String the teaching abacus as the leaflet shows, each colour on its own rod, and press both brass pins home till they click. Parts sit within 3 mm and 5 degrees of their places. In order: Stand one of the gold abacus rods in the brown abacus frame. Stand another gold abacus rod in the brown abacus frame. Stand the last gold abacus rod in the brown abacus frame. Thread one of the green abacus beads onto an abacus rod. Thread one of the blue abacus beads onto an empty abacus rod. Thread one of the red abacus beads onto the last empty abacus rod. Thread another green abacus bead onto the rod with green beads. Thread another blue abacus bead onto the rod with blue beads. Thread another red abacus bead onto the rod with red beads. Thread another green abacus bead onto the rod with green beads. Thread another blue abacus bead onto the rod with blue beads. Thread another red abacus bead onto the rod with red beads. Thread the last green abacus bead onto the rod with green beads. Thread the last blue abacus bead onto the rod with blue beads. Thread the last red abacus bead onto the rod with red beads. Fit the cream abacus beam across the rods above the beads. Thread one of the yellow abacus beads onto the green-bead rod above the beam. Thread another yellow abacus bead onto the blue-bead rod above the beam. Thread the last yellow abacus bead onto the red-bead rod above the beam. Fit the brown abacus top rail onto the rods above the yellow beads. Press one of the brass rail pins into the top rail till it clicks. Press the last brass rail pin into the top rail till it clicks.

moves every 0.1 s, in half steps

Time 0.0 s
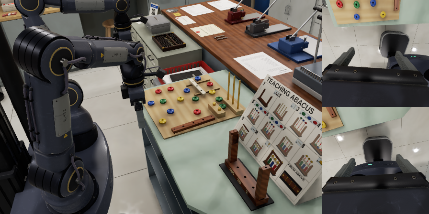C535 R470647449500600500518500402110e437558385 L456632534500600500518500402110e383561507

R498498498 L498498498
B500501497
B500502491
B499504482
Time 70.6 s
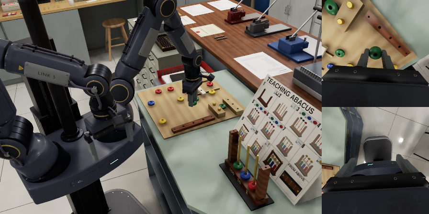C535 R453647410500600500422500437110e381558409 L524695532500600500445500416033e493570505

L552464415498522500500
L548464415498522500500
L545464412500522500500
L545462408500522500500
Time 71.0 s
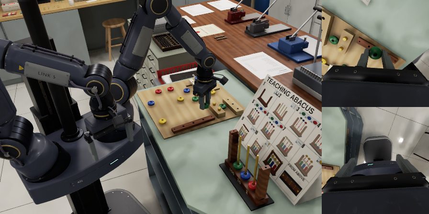C535 R453647410500600500422500437110e381558409 L535688513500600500432500427033e490567500

L541464409498522500500
L537464409498522500500e498496475
L535462408500522500500
L533462408500522500500
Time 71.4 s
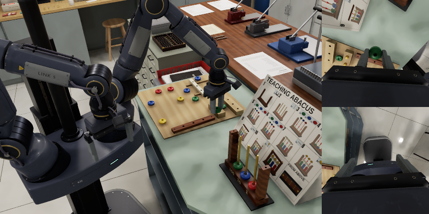C535 R453648410500600500422500437110e381558409 L545680493500600500421500439033e489566495

L530462406500522500500
L525464407498520498500
L524464405498520498500
L522464404500520500500
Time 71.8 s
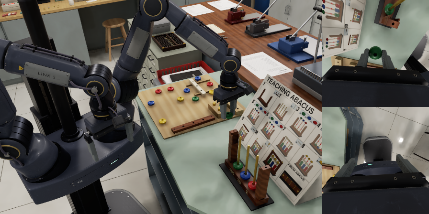C535 R453647410500600500422500437110e381558409 L551672472500600500412500453033e491566489

L518468402500518500500
L514472401498518500500
L509482410498516500500
L507494422500514500500
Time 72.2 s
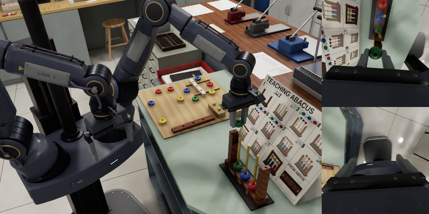C535 R453647410500600500422500437110e381558409 L555666451500600500406500465033e494569481

L502510450500508500500
L498520475498504500500
L497514493
hold
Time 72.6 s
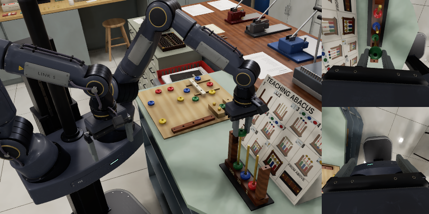C535 R453647410500600500422500437110e381558409 L556669444500600500405500469033e497571477

L498498502
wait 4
L496498501
hold
hold
hold
L498510502
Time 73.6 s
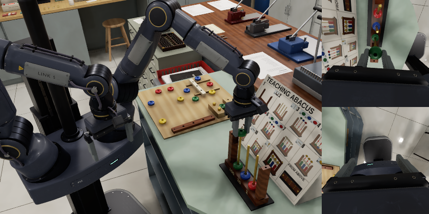C535 R453647410500600500422500437110e381558409 L556669444500600500405500469033e497571477

L498524502
L498536502
L498546502
L498562500
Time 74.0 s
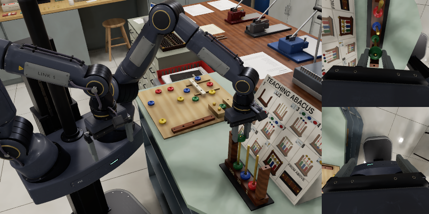C535 R453647410500600500422500437110e381558409 L556677444500600500405500469033e500573475

L496576499
L498566500
L498548502500502498519
L498522502
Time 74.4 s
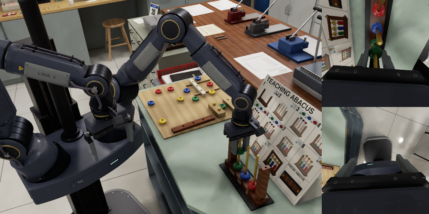C535 R453647410500600500422500437110e381558409 L556691444500600500405500469033e505579471

L496504501500500500500
hold
L498498500
hold
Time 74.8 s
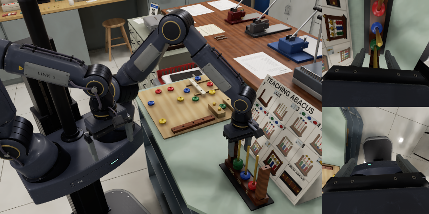C535 R453647410500600500422500437110e381558409 L556693444500600500405500469052e506579470

hold
hold
L498474500
L498448500
L498420502500498500500
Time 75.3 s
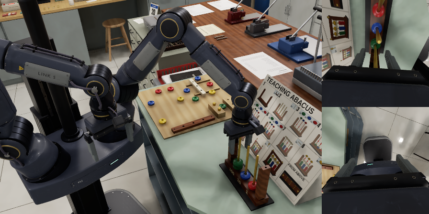C535 R453647410500600500422500437110e381558409 L556687444500600500405500469052e504577472

L497406508500496500500
L496414522500494500500
L497432542500492500500
L495464570500490500500
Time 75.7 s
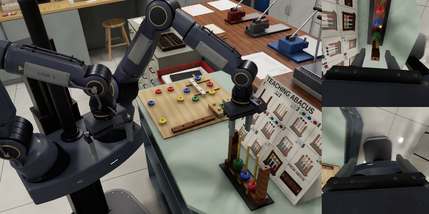C535 R453647410500600500422500437110e381558409 L555670449500600500406500465052e496570480

L493494594502488500500
L491514602500488500500
L490526602500486500500
L487534603500484500500
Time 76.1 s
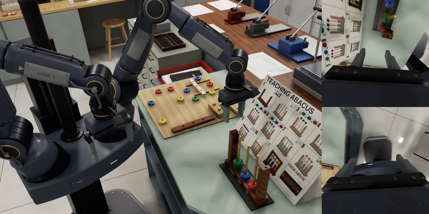C535 R453647410500600500422500437110e381558409 L554672470500600500410500456052e493567489

L483538603500484500500
L483538603502486500500
L482538600502486500500
L482538600500484498500
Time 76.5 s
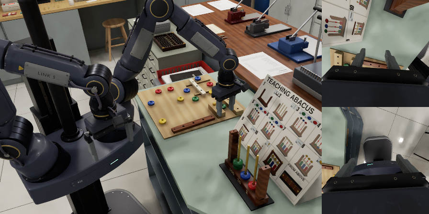C535 R453647410500600500422500437110e381558409 L551681492500600500416500446052e494568494

L480536600500484498500
L477536602500484500500
L475536601500482500500
L476532599500484500500
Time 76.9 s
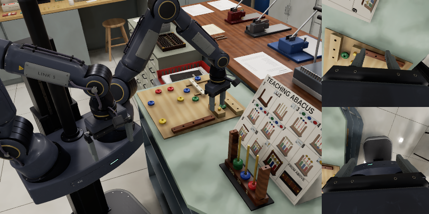C535 R453647410500600500422500437110e381558409 L546689514500600500423500436052e497571499

L473532603502484500500e525522522
L473530603502484498500e526526527
L471528601500484500500
L469524604500484500500
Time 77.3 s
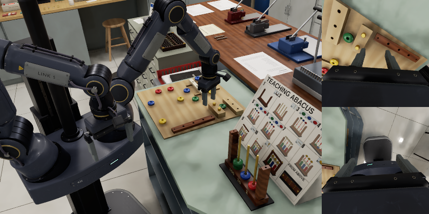C535 R453647410500600500422500437110e381558409 L541696537500600500432500427052e503577506

L469522602500484500500
L467520602500484498500
L465518602502484498500
L461514603502486500500
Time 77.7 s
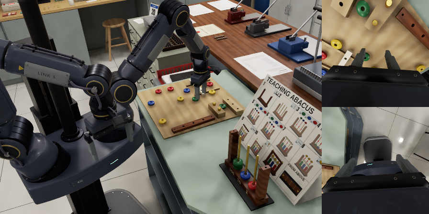C535 R453647410500600500422500437110e381558409 L534701560500600500441500419052e506584516

L461512601500486500500
L459508601500486500500
L460506599500486500500
L461504593500488498500
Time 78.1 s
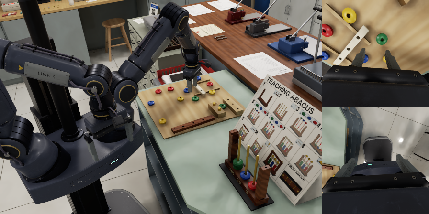C535 R453647410500600500422500437110e381558409 L525704582500600500450499414052e506591528

L462504581502490498500
L474508550502494500500
L485512528
L494508509
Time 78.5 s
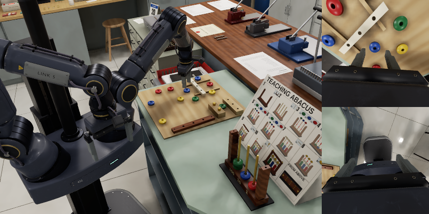C535 R453647410500600500422500437110e381558409 L520706594500600500454500411052e504597536

hold
hold
hold
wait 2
L500498498
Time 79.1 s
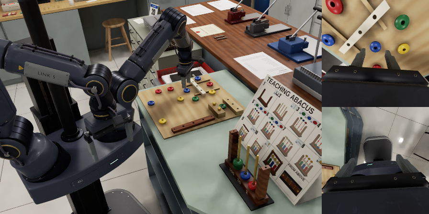C535 R453647410500600500422500437110e381558409 L519706594500600500454500411052e504597536

hold
hold
hold
L498520500
L498540500
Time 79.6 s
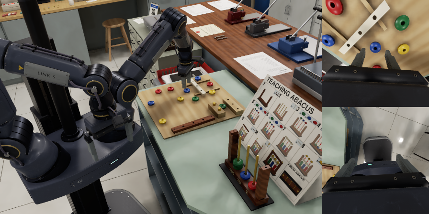C535 R453647410500600500422500437110e381558409 L520708594500600500454500411052e505598536

L500546500
L500536498500500500460e513528508
L498520498500500500460e510518504
L498508500500500498460e504508503
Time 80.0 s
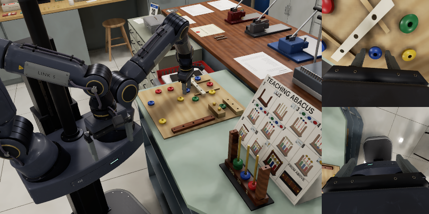C535 R453647410500600500422500437110e381558409 L520716594499600500454500411052e507604538

L498502500e500504502
hold
L498498500500500500461
hold
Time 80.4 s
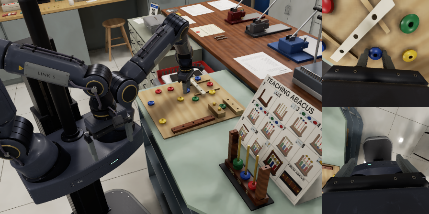C535 R453647410500600500422500437110e381558409 L520716594500600500454500411034e507604539

hold
L498498498
hold
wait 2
L500484498
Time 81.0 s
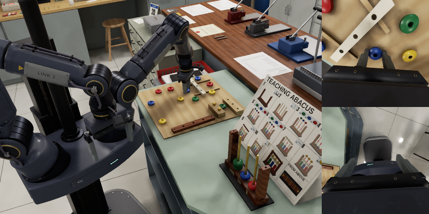C535 R453647410500600500422500437110e381558409 L520716594500600500454500411034e507604538

L501468492
L511462471500504500500
L523462449500506500500
L530462428500508500500
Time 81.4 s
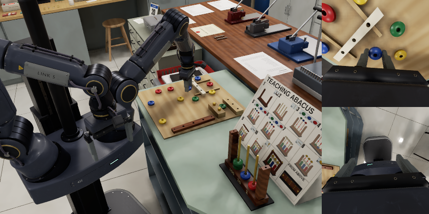C535 R453647410500600500422500437110e381558409 L522709588500600500452500412034e507597533

L535458412500512500500
L538458405500514502500
L536460403500512502500
L532462404500512500500
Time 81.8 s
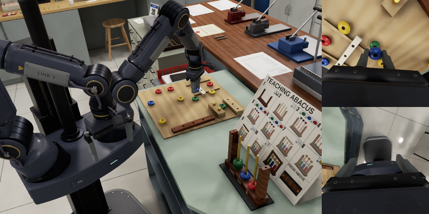C535 R453647410500600500422500437110e381558409 L531701568500600501444500417034e506586520

L532462402498514500500
L530464404498514500500
L530464402498514500500
L528464403500514500500
